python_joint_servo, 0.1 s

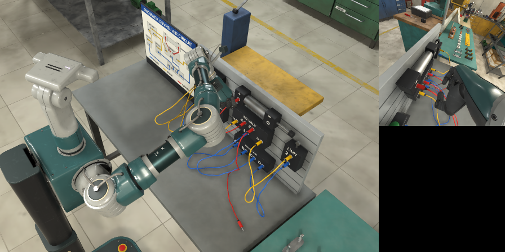R joints 109 9 -102 72 79 -110 154, 637 -30 330, 33 5 -94, -4 -100 -7, 10, tips 17 29 106, 17 65 108, 7 43 73, -10 40 63, -21 38 57. Torso joints 693. Base. Camera -71 -716 1277, 41 53 -74, 79 -61 0
arm.servo_j([1.909, 0.164, -1.779, 1.249, 1.386, -1.912, 2.690])
arm.gripper.move(0.010)
arm.move_thumb(0.017, 0.029, 0.106)
arm.move_index(0.017, 0.065, 0.108)
arm.move_middle(0.007, 0.043, 0.073)
arm.move_ring(-0.010, 0.040, 0.063)
arm.move_little(-0.021, 0.038, 0.057)
torso.move(0.693)
base.move(0.000, 0.000, 0.000)

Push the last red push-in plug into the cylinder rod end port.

arm.servo_j([1.938, 0.317, -1.760, 1.550, 1.362, -1.875, 2.662])
arm.move_middle(0.007, 0.044, 0.074)
arm.move_ring(-0.010, 0.039, 0.064)
arm.move_little(-0.021, 0.039, 0.059)
